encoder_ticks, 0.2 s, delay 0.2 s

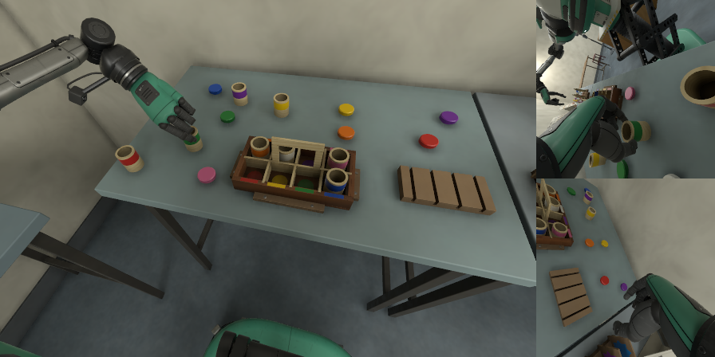R joints 126 82 -104 113 91 -61 -6, 518 -319 189, 9 -14 -99, 82 58 -1, 28, tips 15 17 124, 15 76 126, 7 44 74, -10 40 66, -21 39 60. L joints 75 67 -67 80 124 -88 -130, 506 318 51, 32 -28 -91, 65 76 0, 21, tips 15 -21 124, 15 -70 125, 7 -44 71, -10 -41 62, -21 -40 57. Torso joints 194. Base. Camera 158 20 430, 56 18 -81, 24 -97 -5
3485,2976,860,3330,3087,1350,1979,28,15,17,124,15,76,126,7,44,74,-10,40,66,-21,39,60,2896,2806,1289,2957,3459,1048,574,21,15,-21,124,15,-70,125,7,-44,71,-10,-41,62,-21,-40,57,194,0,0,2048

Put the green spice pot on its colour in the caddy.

3485,2976,860,3330,3087,1351,1979,28,15,17,124,15,76,126,7,44,74,-10,40,65,-21,39,60,2917,2824,1311,3037,3464,1062,667,6,16,-36,121,17,-56,122,7,-44,67,-10,-41,58,-21,-41,54,194,0,0,2048
